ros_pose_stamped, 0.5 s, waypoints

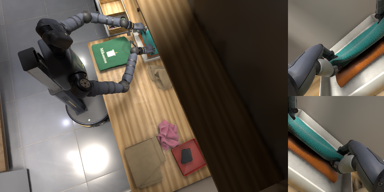R 714 -7 813, 40 1 -92, 92 3 40, 1, tips 19 42 123, 21 59 126, 5 57 125, -12 48 119, -27 52 109. L 743 187 815, 39 -13 -91, -87 28 -41, 1, tips 19 -41 124, 22 -60 127, 4 -56 125, -13 -51 122, -27 -52 109. Base. Camera 172 -705 2136, 21 25 -95, 88 -47 7
right_pose: {position: {x: 0.7140, y: -0.0070, z: 0.8132}, orientation: {x: 0.682, y: 0.702, z: 0.148, w: 0.143}}
right_gripper: {position: 0.0015}
right_thumb: {thumb_x: 0.0194, thumb_y: 0.0417, thumb_z: 0.1228}
right_index: {index_x: 0.0211, index_y: 0.0594, index_z: 0.1259}
right_middle: {middle_x: 0.0046, middle_y: 0.0571, middle_z: 0.1252}
right_ring: {ring_x: -0.0118, ring_y: 0.0482, ring_z: 0.1190}
right_little: {little_x: -0.0270, little_y: 0.0524, little_z: 0.1090}
left_pose: {position: {x: 0.7426, y: 0.1869, z: 0.8151}, orientation: {x: -0.576, y: 0.790, z: -0.171, w: 0.121}}
left_gripper: {position: 0.0013}
left_thumb: {thumb_x: 0.0193, thumb_y: -0.0414, thumb_z: 0.1238}
left_index: {index_x: 0.0222, index_y: -0.0596, index_z: 0.1265}
left_middle: {middle_x: 0.0038, middle_y: -0.0558, middle_z: 0.1250}
left_ring: {ring_x: -0.0128, ring_y: -0.0508, ring_z: 0.1216}
left_little: {little_x: -0.0272, little_y: -0.0523, little_z: 0.1092}
base: {forward: 0.0000, left: 0.0000, turn_left: 0.000}

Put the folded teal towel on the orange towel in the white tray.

right_pose: {position: {x: 0.7145, y: -0.0068, z: 0.8060}, orientation: {x: 0.682, y: 0.702, z: 0.147, w: 0.142}}
right_gripper: {position: 0.0000}
right_thumb: {thumb_x: 0.0215, thumb_y: 0.0775, thumb_z: 0.1013}
right_index: {index_x: 0.0194, index_y: 0.0331, index_z: 0.1138}
right_middle: {middle_x: 0.0049, middle_y: 0.0449, middle_z: 0.1193}
right_ring: {ring_x: -0.0118, ring_y: 0.0479, ring_z: 0.1189}
right_little: {little_x: -0.0271, little_y: 0.0523, little_z: 0.1090}
left_pose: {position: {x: 0.7430, y: 0.1870, z: 0.8080}, orientation: {x: -0.576, y: 0.790, z: -0.171, w: 0.121}}
left_gripper: {position: 0.0000}
left_thumb: {thumb_x: 0.0169, thumb_y: -0.0589, thumb_z: 0.1165}
left_index: {index_x: 0.0205, index_y: -0.0450, index_z: 0.1214}
left_middle: {middle_x: 0.0043, middle_y: -0.0502, middle_z: 0.1227}
left_ring: {ring_x: -0.0128, ring_y: -0.0507, ring_z: 0.1216}
left_little: {little_x: -0.0271, little_y: -0.0523, little_z: 0.1092}
